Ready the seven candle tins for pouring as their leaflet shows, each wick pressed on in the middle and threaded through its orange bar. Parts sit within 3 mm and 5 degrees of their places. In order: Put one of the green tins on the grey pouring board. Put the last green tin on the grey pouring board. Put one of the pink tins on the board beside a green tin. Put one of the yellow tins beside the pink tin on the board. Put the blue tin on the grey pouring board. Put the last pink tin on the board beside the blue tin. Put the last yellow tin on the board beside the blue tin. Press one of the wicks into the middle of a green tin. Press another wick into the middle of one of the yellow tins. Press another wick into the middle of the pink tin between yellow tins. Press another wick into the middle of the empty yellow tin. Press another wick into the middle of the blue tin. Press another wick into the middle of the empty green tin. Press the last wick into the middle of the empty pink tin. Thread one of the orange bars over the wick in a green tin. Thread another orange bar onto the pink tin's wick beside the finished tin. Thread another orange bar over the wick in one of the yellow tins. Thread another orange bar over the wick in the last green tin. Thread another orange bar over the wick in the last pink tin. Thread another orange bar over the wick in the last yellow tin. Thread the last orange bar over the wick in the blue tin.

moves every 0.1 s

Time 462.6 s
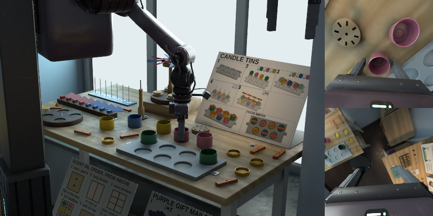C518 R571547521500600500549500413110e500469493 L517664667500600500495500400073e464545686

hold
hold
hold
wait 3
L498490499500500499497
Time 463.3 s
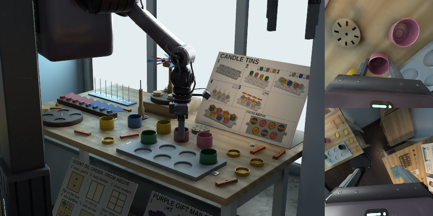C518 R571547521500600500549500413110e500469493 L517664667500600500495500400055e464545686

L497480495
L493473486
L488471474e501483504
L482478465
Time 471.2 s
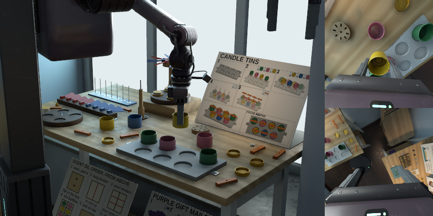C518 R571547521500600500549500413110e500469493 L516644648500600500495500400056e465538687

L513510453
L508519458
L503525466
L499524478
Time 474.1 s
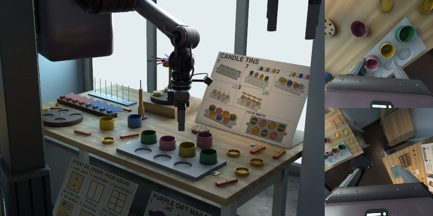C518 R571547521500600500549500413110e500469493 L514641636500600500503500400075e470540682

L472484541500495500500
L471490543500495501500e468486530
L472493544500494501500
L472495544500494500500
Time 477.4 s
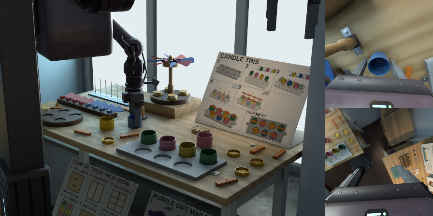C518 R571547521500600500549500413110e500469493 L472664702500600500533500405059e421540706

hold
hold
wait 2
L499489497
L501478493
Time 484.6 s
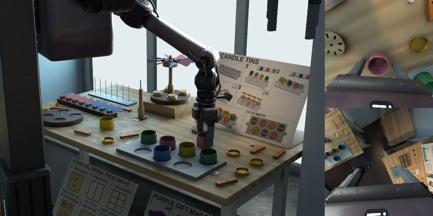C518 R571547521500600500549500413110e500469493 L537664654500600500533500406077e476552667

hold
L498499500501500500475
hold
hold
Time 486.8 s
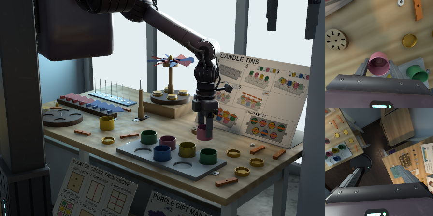C518 R571547521500600500549500413110e500469493 L536654649500600501533501406055e476547671

L488473463
L483479459
L480485457
L478491457
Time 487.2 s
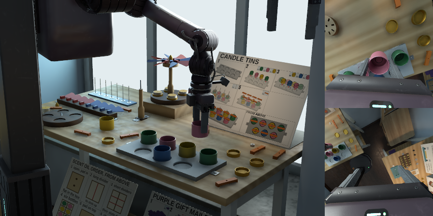C518 R571547521500600500549500413110e500469493 L530644631500600501533501406055e477544671

L476497457e506504487
L476504457e506507484
L477512460e505512482
L480521468e503516481
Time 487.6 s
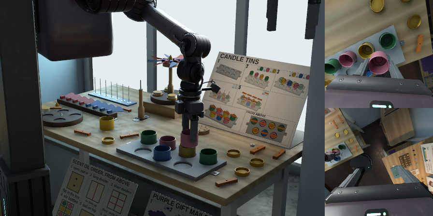C518 R571547521500600500549500413110e500469493 L520646612500600501533501406055e479548665

L485527478
L490524488
L494518495
L497509499
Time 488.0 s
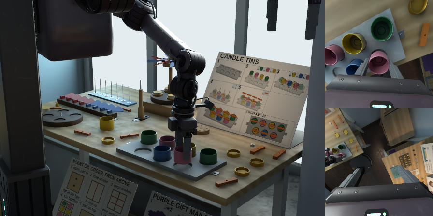C518 R571547521500600500549500413110e500469493 L516657605500600501533501406055e479554659

hold
hold
L498502500
L498505500
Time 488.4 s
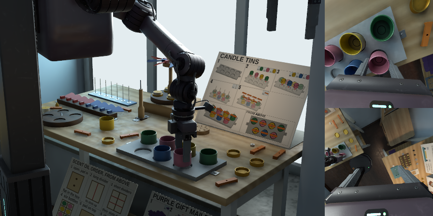C518 R571547521500600500549500413110e500469493 L516658605500600501533501406055e479555659

L498506500
L499507500
L499506500
L498504500500500500519
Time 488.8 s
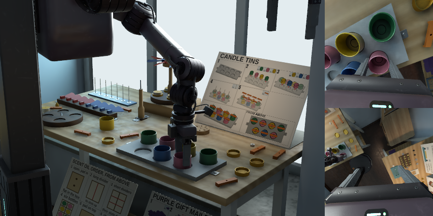C518 R571547521500600500549500413110e500469493 L516661605500600501533501406055e479556658

L498502501
hold
hold
hold
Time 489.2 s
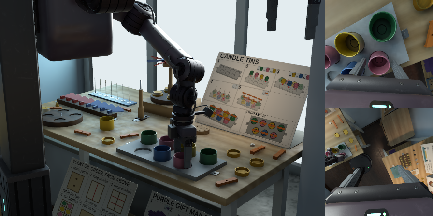C518 R571547521500600500549500413110e500469493 L516662605500600501533501406074e478557657

hold
hold
hold
L498489500
L498479501500500500503
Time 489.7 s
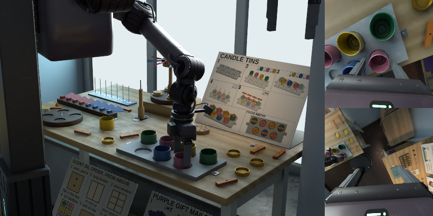C518 R571547521500600500549500413110e500469493 L516659605500600501533501406074e479556658

L497473504
L492472509
L485476518
L477483528
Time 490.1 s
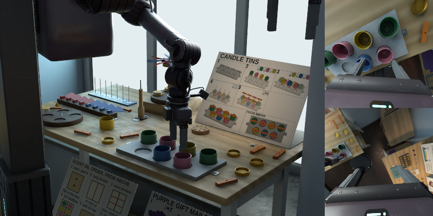C518 R571547521500600500549500413110e500469493 L511648611500600501533501406077e477550667

L472489535499501500500
L469494538
L468497539
L469499538e472491532
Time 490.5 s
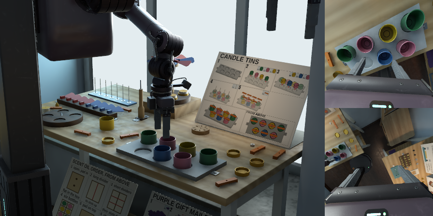C518 R571547521500600500549500413110e500469493 L498645627500600500532500405077e466547684

L470500536e472490528
L474500532
L479500524
L486500516500501500500
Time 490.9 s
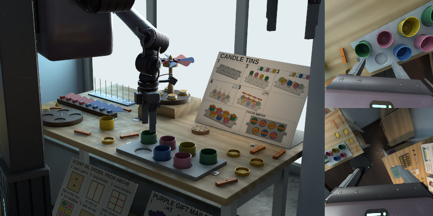C518 R571547521500600500549500413110e500469493 L488645640500600500532500405077e453543695

L493500509
hold
hold
hold
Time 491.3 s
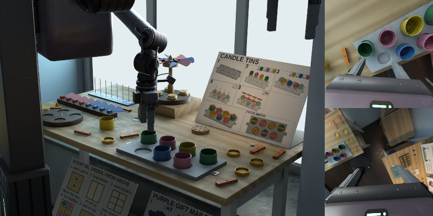C518 R571547521500600500549500413110e500469493 L487645641500600500532500405077e451543697

hold
hold
B500504500
B499513500
B497526500
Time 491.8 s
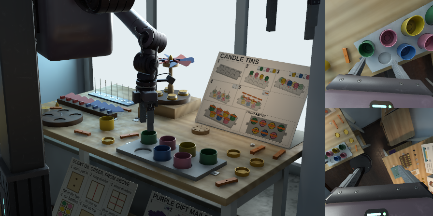C518 R571548522499600500549501413110e499469495 L486645642500600500532500405077e449543699

B495538500
B494548500
B493554500
B493558500
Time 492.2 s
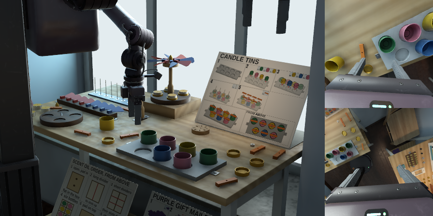C518 R557547540500600500549500413110e486468512 L473645660500600500532500405077e437543715

L500499498 B493557500
B494553500
B494545500
B495536500
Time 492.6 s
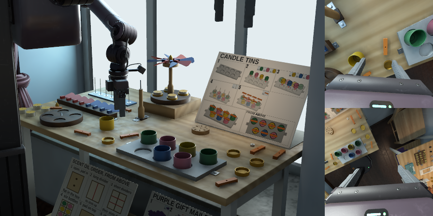C518 R543547559500600500549500413110e472469531 L459645679500600500532500405077e423543734

B497524500
B499511500
hold
hold
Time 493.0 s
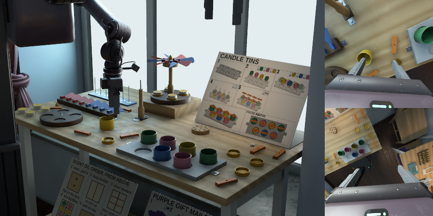C518 R539546565500600500549500413110e469469536 L455645685500600500532499405077e420543739

hold
hold
hold
hold
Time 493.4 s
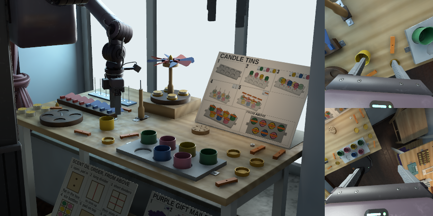C518 R540547563500600500549500413110e468469536 L456645683500600500532500405077e419543739

hold
hold
hold
L494503506
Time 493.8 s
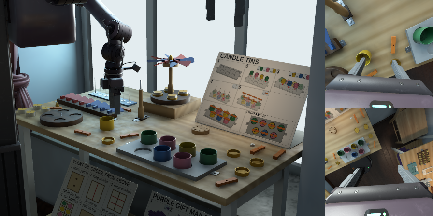C518 R540547563500600500549500413110e469469536 L456645684500600500532500405077e420543739

L486506515
L480510523500499500500
L479513526
L483512521500499499500
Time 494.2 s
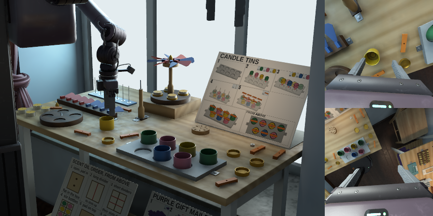C518 R540547563500600500549500413110e468469536 L449650692500600500532500405077e410543744

L489509514
L495504506
L499501502
hold
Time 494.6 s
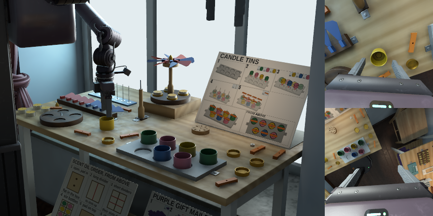C518 R540547563500600500549500413110e469469536 L446652696500600500533500406077e406543745

hold
hold
hold
L498507500
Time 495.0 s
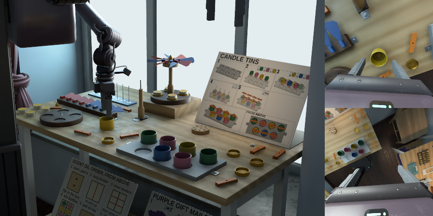C518 R540547563500600500549500413110e469469536 L446652696500600500533500406077e406543745

L498516500
L498521500500499501500
L498521500
L498516500
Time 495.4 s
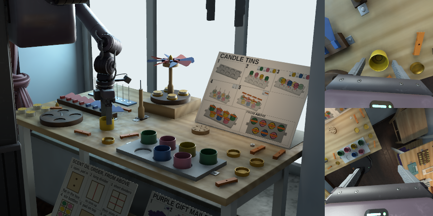C518 R540547563500600500549500413110e469469536 L446661696499600500534500406077e408547743

L499510501
L500505500
hold
hold
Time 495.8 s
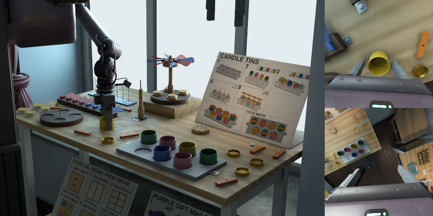C518 R540547563500600500549500413110e469469536 L446664696499600500534500406077e408549742

L499499501500500499475
hold
hold
hold
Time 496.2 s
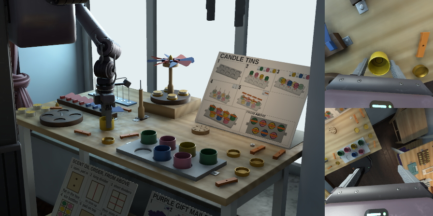C518 R540547563500600500549500413110e469469536 L446664696500600500534500406056e408549743

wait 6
L499500499
hold
hold
L499500500
hold
L499499500
L500490499
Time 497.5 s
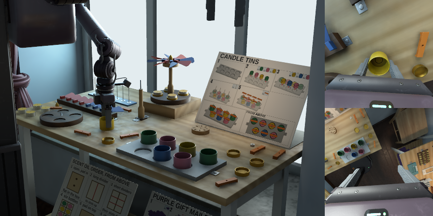C518 R540547563500600500549500413110e469469536 L446663696500600500534500406056e408549743

L501480496e504489502
L505474485
L510472473
L514475464
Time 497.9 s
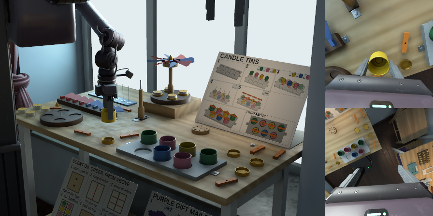C518 R540547564500600500549500413110e469468536 L450652687500600500534500406056e412545742

L517480458
L519486455
L520491454
L520495455
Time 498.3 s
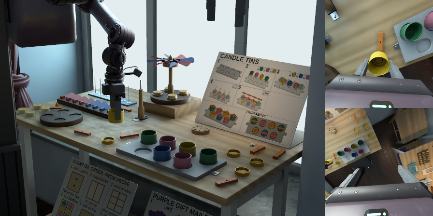C518 R540547563500600500549500413110e469468536 L459646667500600500534500406056e428549731

L521498455e535507463
L522501455e532507460
L523503456e528507458
L524505457
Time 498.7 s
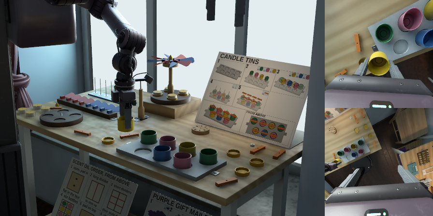C518 R540547563500600500549500413110e468469536 L470648647500600500534501406056e443552713

L526508460
L526514466
L525518474
L518517485
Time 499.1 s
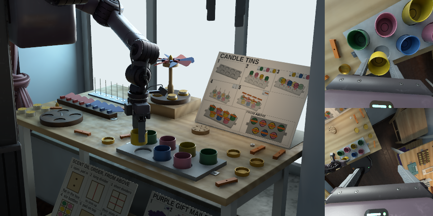C518 R540547563500600500549500413110e468469536 L482654633499600501534501406056e449556695

L511514494
L505507499
hold
L499499501
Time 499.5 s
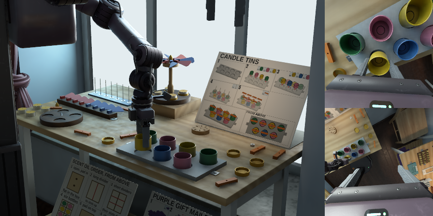C518 R540547563500600500549500413110e468469536 L484657633500600500534500406056e450557691

hold
L498500501
L498504501
L498508501
